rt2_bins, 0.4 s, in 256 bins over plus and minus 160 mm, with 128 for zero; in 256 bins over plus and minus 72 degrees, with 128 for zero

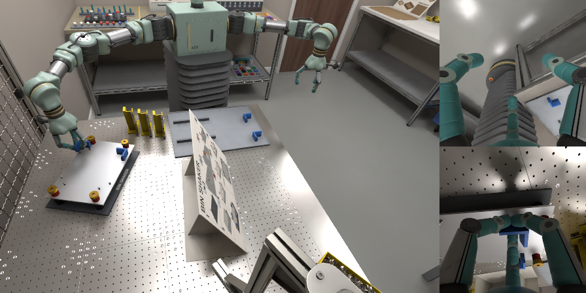R 470 -653 90, 5 12 -99, -43 90 9, 7, tips 0 -11 143, 8 0 142, -15 8 147. L 487 424 179, 0 1 -100, 97 -23 0, 94, tips 0 55 146, 47 -27 147, -47 -27 147. Base. Camera 1299 -460 767, -65 33 -69, 40 91 6

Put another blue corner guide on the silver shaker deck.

0 128 128 123 128 128 128 255 128 128 128 128 129 128 128 128 128 128 128 128 128 128 128 88 128 128 128 128 128 128 128 128 128 128 128 128
